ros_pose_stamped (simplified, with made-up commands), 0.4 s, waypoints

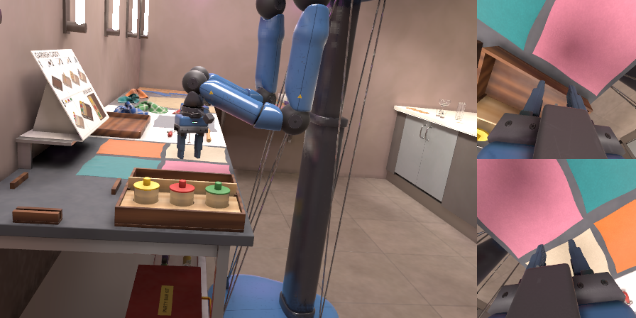R 357 -99 949, 5 2 -100, 88 -48 3, 46. L 384 140 948, 1 0 -100, -95 -31 -1, 46. Base. Camera 513 1397 1286, -22 -94 -26, -98 20 10
right_pose: {position: {x: 0.3567, y: -0.0989, z: 0.9490}, orientation: {x: 0.858, y: 0.512, z: 0.028, w: 0.003}}
right_gripper: {position: 0.0465}
left_pose: {position: {x: 0.3841, y: 0.1399, z: 0.9484}, orientation: {x: -0.808, y: 0.589, z: -0.002, w: 0.002}}
left_gripper: {position: 0.0456}
base: {forward: 0.0000, left: 0.0000, turn_left: 0.000}

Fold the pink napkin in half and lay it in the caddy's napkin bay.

right_pose: {position: {x: 0.3343, y: -0.0671, z: 0.9217}, orientation: {x: 0.752, y: 0.659, z: 0.001, w: 0.000}}
left_pose: {position: {x: 0.3532, y: 0.1044, z: 0.9244}, orientation: {x: -0.682, y: 0.732, z: 0.000, w: 0.001}}
base: {forward: 0.0001, left: 0.0002, turn_left: 0.000}
